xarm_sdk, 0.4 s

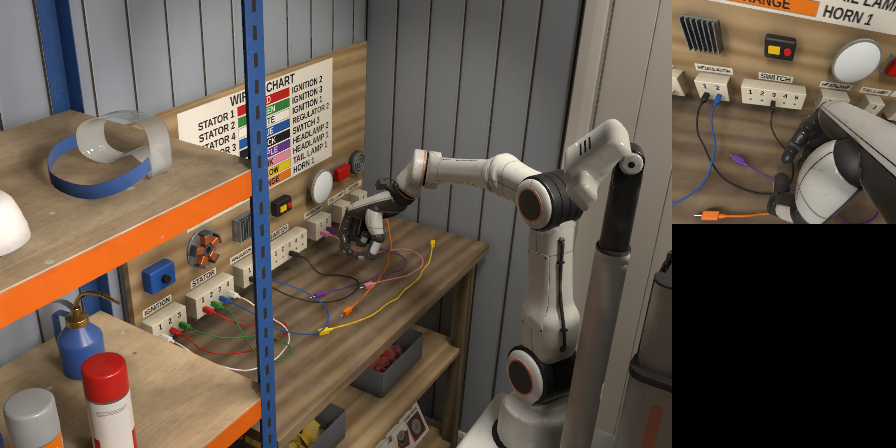R 596 -130 84, 1 40 -92, 95 -29 -11, 5, tips 25 47 155, 26 86 157, 9 62 105, -14 57 94, -30 56 85. Base. Camera -291 1284 1011, 50 -74 -45, -83 -56 1
arm.set_servo_cartesian([595.6, -130.0, 84.5, -172.9, -22.4, 70.0])
arm.set_gripper_position(32)
arm.move_thumb(24.5, 47.4, 154.9)
arm.move_index(25.6, 85.8, 157.2)
arm.move_middle(9.2, 61.7, 105.3)
arm.move_ring(-14.0, 57.0, 93.9)
arm.move_little(-30.2, 55.6, 84.8)
base.move(0.0, 0.0, 0.0)

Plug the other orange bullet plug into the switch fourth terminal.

arm.set_servo_cartesian([561.9, -80.1, 58.3, -177.7, -24.7, 94.5])
arm.set_gripper_position(31)
arm.move_thumb(24.6, 47.4, 155.0)
arm.move_index(25.6, 85.5, 157.1)
arm.move_middle(9.1, 61.8, 105.5)
arm.move_ring(-14.0, 57.0, 94.0)
arm.move_little(-29.9, 55.6, 84.9)
base.move(0.2, -0.1, 0.0)
